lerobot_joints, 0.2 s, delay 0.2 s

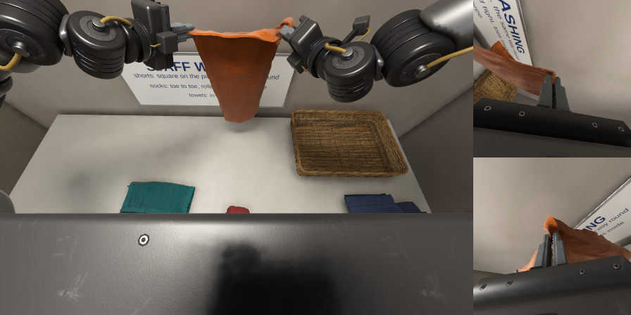R joints 127 27 -146 136 16 -68 170, 573 -122 566, 92 36 -18, 10 -65 -75, 5. L joints 78 44 -60 132 -55 -43 29, 573 112 573, 79 -54 -29, 24 -17 96, 3. Torso joints 942. Base. Head 0 63. Camera 111 -2 818, 46 0 -89, 0 -100 0
{"right_j1.pos": 127.5, "right_j2.pos": 27.0, "right_j3.pos": -146.2, "right_j4.pos": 136.0, "right_j5.pos": 16.1, "right_j6.pos": -68.1, "right_j7.pos": 169.7, "right_grip.pos": 5, "left_j1.pos": 78.3, "left_j2.pos": 43.7, "left_j3.pos": -59.6, "left_j4.pos": 132.0, "left_j5.pos": -55.3, "left_j6.pos": -43.3, "left_j7.pos": 29.4, "left_grip.pos": 3, "t1.pos": 942.2, "forward.pos": 0.0, "left.pos": 0.0, "turn_left.pos": 0.0, "pan.pos": 0.0, "tilt.pos": 63.0}

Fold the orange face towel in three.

{"right_j1.pos": 127.3, "right_j2.pos": 27.5, "right_j3.pos": -145.9, "right_j4.pos": 136.3, "right_j5.pos": 16.3, "right_j6.pos": -68.2, "right_j7.pos": 168.9, "right_grip.pos": 3, "left_j1.pos": 78.7, "left_j2.pos": 43.3, "left_j3.pos": -59.9, "left_j4.pos": 132.1, "left_j5.pos": -55.8, "left_j6.pos": -43.5, "left_j7.pos": 30.1, "left_grip.pos": 0, "t1.pos": 942.2, "forward.pos": 0.1, "left.pos": 0.0, "turn_left.pos": 0.1, "pan.pos": -0.1, "tilt.pos": 62.9}
